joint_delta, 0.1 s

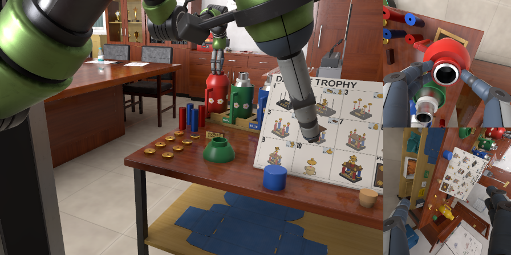R joints 5 -1 135 12 -112 -90, 459 -124 357, 26 76 -60, -29 65 70, 126, tips 0 -75 146, 12 74 147, -12 74 147. L joints 73 33 70 -8 -63 -169, 261 844 224, 0 -1 -100, 12 99 -1, 43, tips 0 30 144, 12 -30 147, -12 -30 146. Torso joints 724. Base. Camera 420 -489 405, -19 93 -32, 98 21 1

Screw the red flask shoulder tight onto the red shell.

L497501498487498519501t500501500i500499500m500499500 B500500500
